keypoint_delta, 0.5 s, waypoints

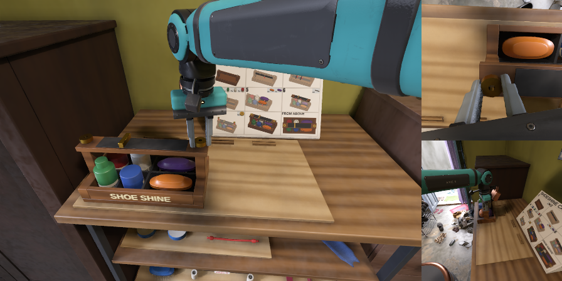R -28 282 424, 0 100 0, -98 0 -19, 27. Camera 1245, -1 55 83, 100 1 0

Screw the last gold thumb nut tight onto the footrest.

R500499500464501474535501527
